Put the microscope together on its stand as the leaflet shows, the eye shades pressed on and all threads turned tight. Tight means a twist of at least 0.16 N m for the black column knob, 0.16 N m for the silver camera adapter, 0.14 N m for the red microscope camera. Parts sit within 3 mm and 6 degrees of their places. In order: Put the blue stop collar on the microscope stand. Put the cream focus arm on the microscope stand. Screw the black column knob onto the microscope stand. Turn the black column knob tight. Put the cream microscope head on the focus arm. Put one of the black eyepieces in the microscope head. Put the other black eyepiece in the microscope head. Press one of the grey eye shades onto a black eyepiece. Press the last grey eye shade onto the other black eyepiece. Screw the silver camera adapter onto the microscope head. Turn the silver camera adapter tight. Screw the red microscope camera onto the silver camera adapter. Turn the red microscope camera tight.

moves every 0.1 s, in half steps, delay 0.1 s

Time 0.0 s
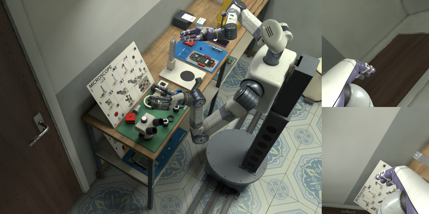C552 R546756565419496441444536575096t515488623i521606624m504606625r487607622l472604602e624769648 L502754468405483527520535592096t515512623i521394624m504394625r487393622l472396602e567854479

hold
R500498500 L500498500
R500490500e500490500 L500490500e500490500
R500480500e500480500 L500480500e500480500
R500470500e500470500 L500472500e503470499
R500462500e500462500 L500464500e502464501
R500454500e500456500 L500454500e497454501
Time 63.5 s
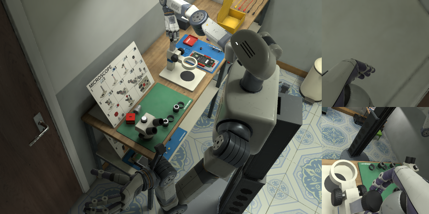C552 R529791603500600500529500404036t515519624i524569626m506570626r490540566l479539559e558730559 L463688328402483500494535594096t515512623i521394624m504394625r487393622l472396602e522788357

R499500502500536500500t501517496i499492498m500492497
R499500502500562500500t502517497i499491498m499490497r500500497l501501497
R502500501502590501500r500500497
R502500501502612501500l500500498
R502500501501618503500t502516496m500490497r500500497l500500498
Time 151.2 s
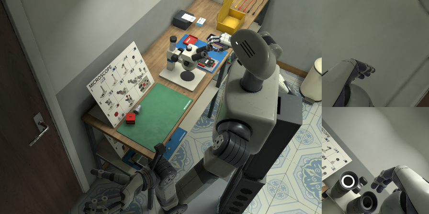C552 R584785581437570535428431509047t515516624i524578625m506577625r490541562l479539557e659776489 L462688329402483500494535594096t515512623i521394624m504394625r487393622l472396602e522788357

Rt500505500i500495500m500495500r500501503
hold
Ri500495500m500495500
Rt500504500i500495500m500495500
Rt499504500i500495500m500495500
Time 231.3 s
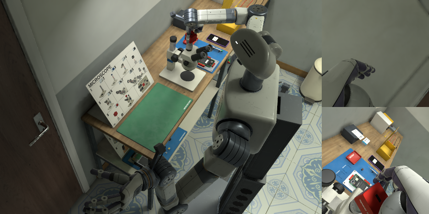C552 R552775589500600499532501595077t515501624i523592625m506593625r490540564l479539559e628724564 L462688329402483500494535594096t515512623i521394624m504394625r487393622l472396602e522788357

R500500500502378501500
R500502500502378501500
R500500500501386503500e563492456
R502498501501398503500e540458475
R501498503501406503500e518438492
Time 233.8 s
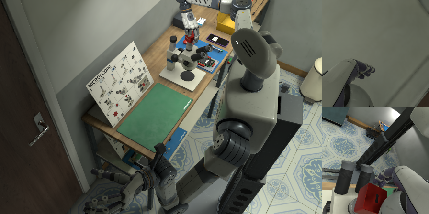C552 R552774589499600499547500412077t515501624i524592625m506593625r490540566l479539560e605716569 L463688329402482500494535594096t515512623i521394624m504394625r487393622l472396602e522788357

R500500500501504498500
R502500501500506500500t500506500i500495500m500495500
Rt500505500i500495500m500495500
R500500500500504500500t500505500i500495500m500495500
R498500499500506500500t500505500i500495500m500495500
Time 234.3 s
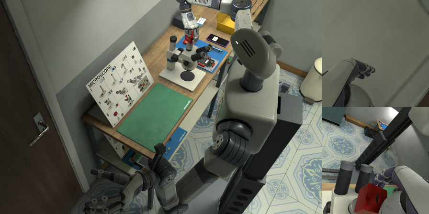C552 R553774589500600500544500410064t515507624i523586625m506587625r490540566l479539560e605716569 L463688329402483500494535594096t515512623i521394624m504394625r487393622l472396602e523788357

R498500499500506500500t500505500i500495500m500495500
R500500500500506500500t500504500i500495500m500495500
R500500500500508500500t500504500i500495500m500495500
R502500501500514500500t500504500i500495500m501500500
R500500500500528500500t500499500i500495500m500501500
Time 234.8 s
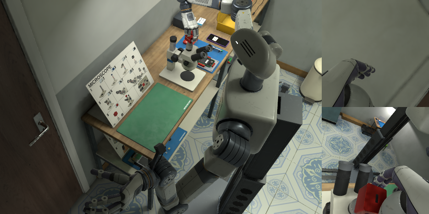C552 R552774589500600500540500408051t515513624i523578625m506581625r490540566l479539560e606716569 L463688329402483500494535594096t515512623i521394624m504394625r487393622l472396602e522788357

R500500500502546501500i500495500
R500500500502576501500t501503500i500499500m500497500
R502500501500602500500t501510499i500496499m500494499r500501498l500500498
R502502501499616502500t501515498i499494498m500492498r500500497l501500497e589520476
R502502501499620502500t501515498i499493499
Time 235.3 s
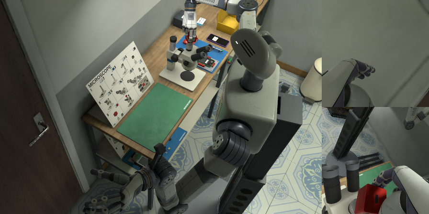C552 R552774589500600501492501400050t515514624i524576626m506581626r490540565l478539559e615718568 L462688328402483500494535594096t515512623i521394624m504394625r487393622l472396602e523788357

R502500501499620502500t502515498i499492499m500492498r500500497l501501497e606534458
R503500499499620502500r500500497
R501500498499620502500l500500498
R503500499500618500500r500500497l500500498e587516447
R501500498502610501500
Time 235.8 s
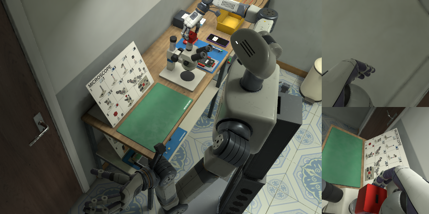C552 R552775589500600500417500444048t514515624i524575625m507580625r490540561l479540555e639724558 L462688329402483500494535594096t515512623i521394624m504394625r487393622l472396602e522788357

R501500498502602501500r500501497l500501498
R502500497502596501500e541482471
R502500497500590500500
R500500496500590500500r500501499l500501498e511508490
R499502497500594500500e493542500
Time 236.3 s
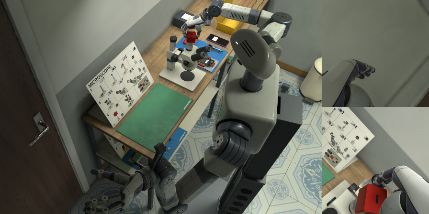C552 R553775590500600499407500536047t514515624i524575625m507580625r490541558l478541553e651722550 L463688329402483500494535594096t515512623i521394624m504394625r487393622l472396602e522788357

R499502497501602498500e476554514
R501502498501610498500m499492499r499501499e454530531
R499500497501616498500
R498500499501618498500
R498500496499622497500
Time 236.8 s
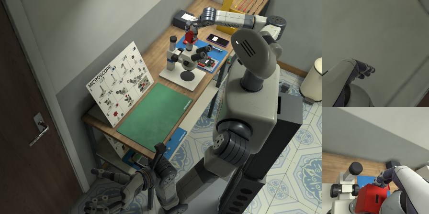C552 R553775590499600499466500594047t514515624i524575625m506580625r490542556l478542551e645729554 L463688329402483500494535594096t515512623i521394624m504394625r487393622l472396602e522788357

R498502496499620497500
R497502498498620496500
R498500499499610495500
R497500498500596496500
R497500498499582497500
